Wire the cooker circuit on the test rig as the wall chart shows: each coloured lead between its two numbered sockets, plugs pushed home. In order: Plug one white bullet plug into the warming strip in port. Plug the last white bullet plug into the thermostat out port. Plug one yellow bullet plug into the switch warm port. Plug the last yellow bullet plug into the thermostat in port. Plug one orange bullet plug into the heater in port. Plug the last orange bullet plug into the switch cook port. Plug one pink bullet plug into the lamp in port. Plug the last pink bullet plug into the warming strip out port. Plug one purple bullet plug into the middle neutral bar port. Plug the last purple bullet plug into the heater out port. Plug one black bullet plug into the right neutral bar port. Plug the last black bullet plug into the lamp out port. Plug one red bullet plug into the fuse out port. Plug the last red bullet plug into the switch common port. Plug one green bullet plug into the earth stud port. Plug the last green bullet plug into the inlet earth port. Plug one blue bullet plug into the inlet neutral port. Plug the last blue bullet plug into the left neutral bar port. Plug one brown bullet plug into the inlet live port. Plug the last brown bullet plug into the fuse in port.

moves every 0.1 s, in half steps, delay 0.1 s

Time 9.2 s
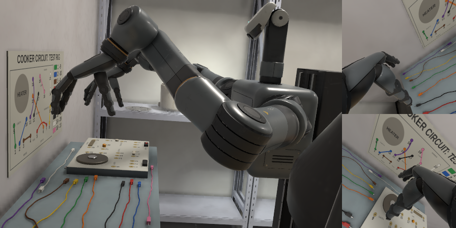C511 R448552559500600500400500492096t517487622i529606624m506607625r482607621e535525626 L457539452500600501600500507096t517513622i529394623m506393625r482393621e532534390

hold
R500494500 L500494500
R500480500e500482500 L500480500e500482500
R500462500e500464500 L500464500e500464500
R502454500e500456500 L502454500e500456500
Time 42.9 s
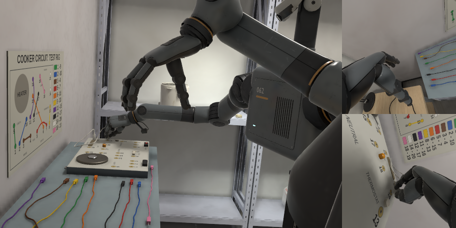C511 R438607659453578541415472456000t514539623i524557625m506545563r486543556e561564619 L498528420499600501594500535096t517513622i529394623m506393625r482393621e588523382

R501530508
R501532508
R501526508
hold
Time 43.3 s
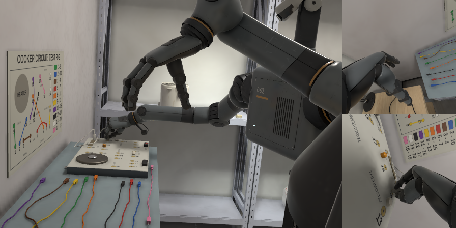C511 R437608660453578541415471456000t514539622i524557625m506545563r486543556e560565618 L498528420499600501594500535096t517513622i529394623m506393625r482393621e588523382

Rt510518493
R503520506
R503514504
R501510504
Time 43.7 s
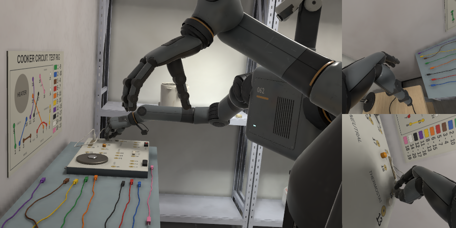C511 R438608660453578541415471456000t514539622i524558625m506545563r486543556e561565619 L498528420499600501594500535096t517513622i529394623m506393625r482393621e588523382

R500504502
R502504502
hold
hold
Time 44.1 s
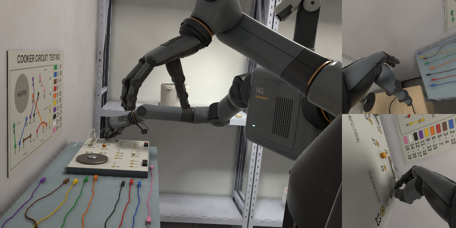C511 R438608660454579541414472456000t515539623i524558625m506545563r486543556e561564619 L498528421500600501594500535096t517513622i529394623m506393625r482393621e588523382

hold
R500500500500500500500
hold
hold
hold
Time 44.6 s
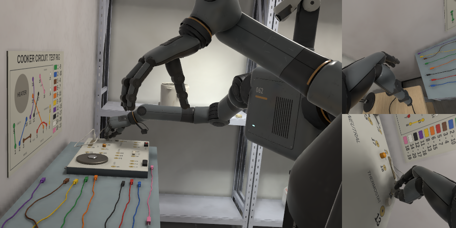C511 R437608660453579541415472456000t515538623i524557625m506545563r486543556e561564619 L498527421500600501594500535096t517513622i529394623m506393625r482393621e588523382

R500500500
hold
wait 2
Rt507513495i499484493
R502504500t502504499i500495498
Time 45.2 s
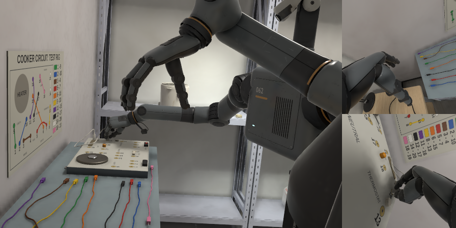C511 R437608660454579541415472456000t516538623i524557625m506545563r486543556e561564619 L498527421500600501594500535096t517513622i529394623m506393625r482393621e588523382

R502506502t500499500i500501500
R502506502500500498500t500499500i500501500
Rt500498500i500501500
Rt500498500i500501500
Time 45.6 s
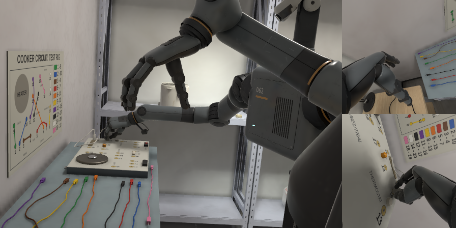C511 R438609660454579541414473456000t515536623i525560626m506545563r486543556e561564619 L498528420500600501594500535096t517513622i529394623m506393625r482393621e588523382

Rt501495500i501504499m500499502r500499502
Rm500500506r500499505
Ri500502499m500500506r500499505
Rt501498500i500499500m500500506r500499506
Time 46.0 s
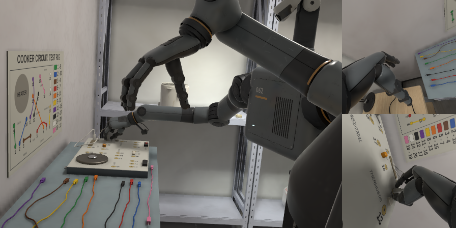C511 R438609660454579541414473456006t516532623i525564625m506545568r487542560e561564619 L498527421500600501594500535096t517513622i529394623m506393625r482393621e588523382

Rm500499505r500499505
Rm500499504r500499504
R500492498m500500503
R501470494t500499501r500500501
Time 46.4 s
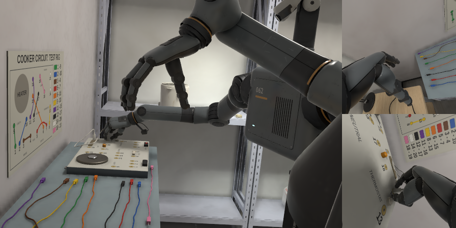C511 R438609660454579541414473456006t517531623i525562625m506544574r487540566e561564619 L498528421500600501594500535096t517513622i529394623m506393625r482393621e588523382

R502448484500502502500
R503434459502506502500
R501432433502510500500
R495442404504516499500e509556464
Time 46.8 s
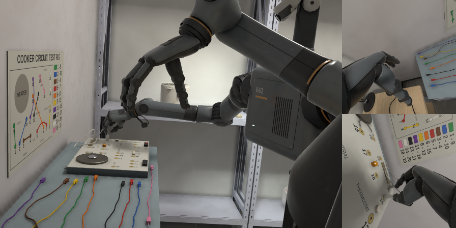C511 R438597654455578543413473459007t517530624i525562625m506544575r487540566e564564620 L498527421500600501594500535096t517513622i529394623m506393625r482393621e588523382

R490460382506520501500e492576445
R489474372506522501500e479574434
R486482369506522501500e468566430
R486490369506522501500
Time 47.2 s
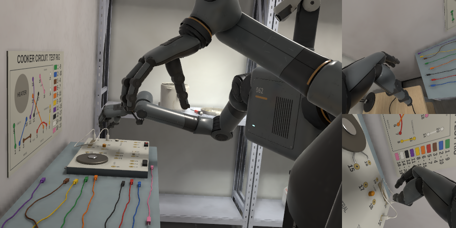C511 R437588629462576552408474471007t517530624i525562625m506544575r487540566e564577610 L498527421500600501594500535096t517513622i529394623m506393625r482393621e588523382

R486496367506520499500
R486498367508522499500
R486500369508522499500
R486502369506522499500
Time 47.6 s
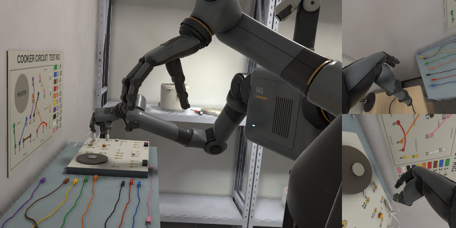C511 R435587601471574561404474485007t517530624i525562625m506544575r487540566e555588594 L498527421500600501594500535096t517513622i529394623m506393625r482393621e588523382

R486506369506522497500
R486510369508522497500
R486514371508522497500
R487518373506522497500
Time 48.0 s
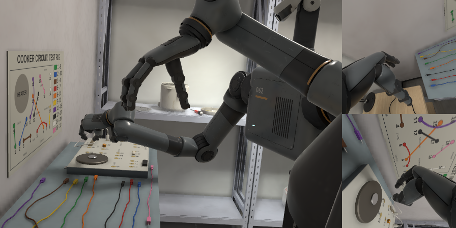C511 R433589573483571568403476500007t517530624i525562625m506544575r487540566e542591576 L498528421500600501594500535096t517513622i529394623m506393625r482393621e588523382

R487526373506522497500
R488538379506522497500
R487550391506520497500
R491562416504518497500
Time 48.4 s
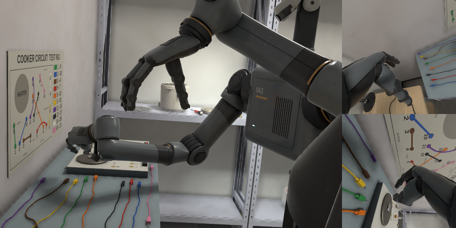C511 R431595546496568573404478516007t517530624i525562625m506544575r487540566e531588556 L498528421500600501594500535096t517513622i529394623m506393625r482393621e588523382

R495570446504514497500
R499566476502508498500
R499550496
R501528504
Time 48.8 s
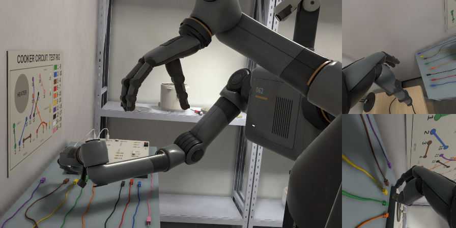C511 R430609536504566575405478524007t517530624i525562625m506544575r487540566e526583543 L498528420500600501594500535096t517513622i529394623m506393625r482393621e588523382

hold
R500502500
hold
R500500500
hold
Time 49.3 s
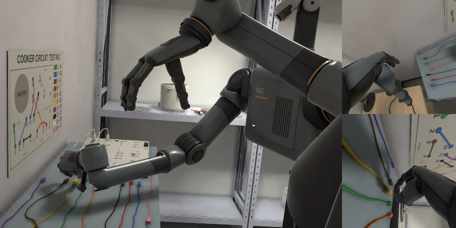C511 R430611536504566575405479524007t517530624i525562625m506544575r487540566e526583543 L498528421500600501594500535096t517513622i529394623m506393625r482393621e588523382

R500502502
R500510502
R502518500
R502520500
R500518500
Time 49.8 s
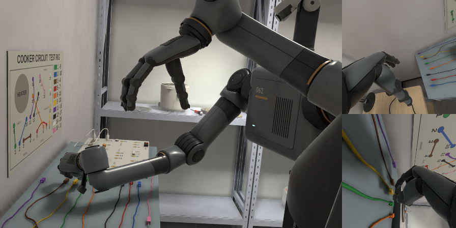C511 R430613536504567575405479524007t517530624i525562625m506544575r487540566e527584543 L498528421500600501594500535096t517513622i529394623m506393625r482393621e588523382

R500516500
R500512500
hold
Rt501500500
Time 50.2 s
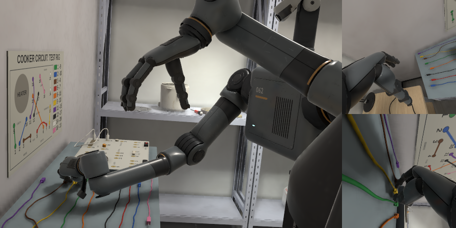C511 R430616536504566575405479524007t516530624i525562625m506544575r487540566e527584543 L498527421500600501594500535096t517513622i529394623m506393625r482393621e588523382

Rt502500500
hold
Rt502504500i500497500
R500506502t502505500i500496500
Rt501506500i499495500
Rt501505500i500494500
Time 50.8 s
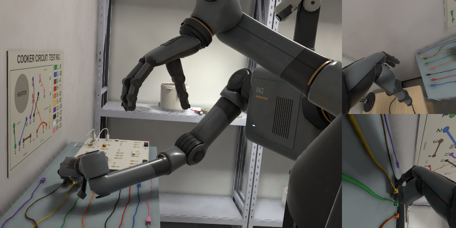C511 R430616536503566575405478524003t516533624i525561625m506544575r487540566e527584543 L498527421500600501594500535096t517513622i529394623m506393625r482393621e588523382

Rt500505500i499493500
Rt501501500i500496499
Rt501510496i499488495m500500498r500500499
Rt503518492i499480490m500500497r500500497
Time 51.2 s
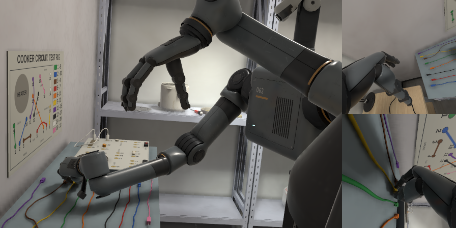C511 R430616536503566575405478523000t516536624i525559626m506544575r487540566e527584543 L498528420500600501594500535096t517513622i529394623m506393625r482393621e588523382

Rt503522491i498475488m500500497
R502506502498500498500m500500497r500500497
Rm500500497r500500497
Rt507519493m500500497r500500497
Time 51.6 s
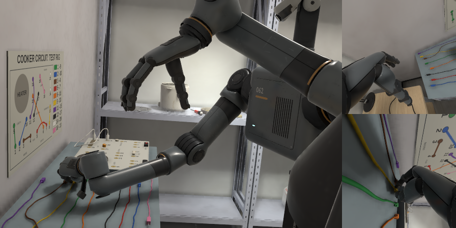C511 R430616536503567574405478523000t513540622i524558625m506544571r487540563e527584543 L498528421500600501594500535096t517513622i529394623m506393625r482393621e588523382

Rm500500497r500500497
R501502504
R497482510502500500500m500500497r500501497
R493458523e491498525
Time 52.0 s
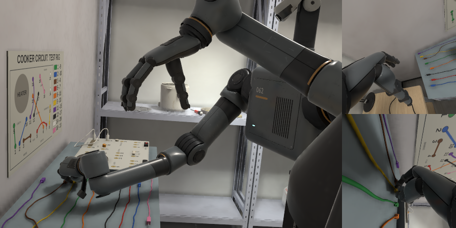C511 R430616536503567574405478524000t513540622i524558625m506544568r487540560e527584543 L498528421500600501594500535096t517513622i529394623m506393625r482393621e588523382

R488436542498500502500t508513495i499483492m500500497e490498544
R484430563495500505500t507507498i499488496r500501499
R479434586487498510500t507509497i499487495m500501498
R478442604480496517500t506514495i499486494r500501499
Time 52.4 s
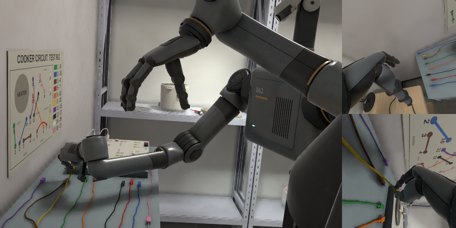C511 R427605544501568573406477524000t515537623i524557625m506544564r487542557e525584551 L498528420500600501594500535096t517513622i529394623m506393625r482393621e588523382

R475452614474496520500t505516494i499483493
R475464616472496520500t504519493i498481492
R476470618470494520500t504516494i499484493
R478476620470496520500t504510497i499489496
